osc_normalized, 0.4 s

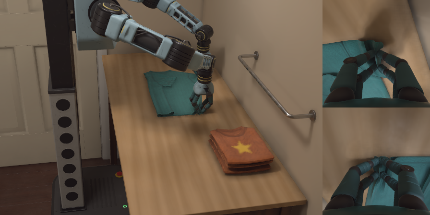R 476 -145 797, 0 0 -100, -100 2 0, 0, tips 18 0 130, 19 16 130, -19 15 130, -19 -1 130. L 558 151 807, 4 5 -100, 84 -54 0, 0, tips 18 8 131, 19 -8 131, -19 -3 131, -19 12 130. Base. Camera -23 -1632 1732, 18 84 -52, 98 -19 3

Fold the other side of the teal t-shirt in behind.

[-0.021, 0.000, 0.048, 0.000, 0.000, 0.000, 1.00, 0.000, 0.000, 0.000, 0.000, 0.000, 0.000, 0.000, 0.000, 0.000, 0.000, 0.000, 0.000, -0.106, 0.021, 0.172, 0.188, -0.122, 0.111, 1.00, 0.000, 0.000, 0.000, 0.000, 0.000, 0.000, 0.000, 0.000, 0.000, 0.000, 0.000, 0.000, 0.000, 0.000, 0.000]
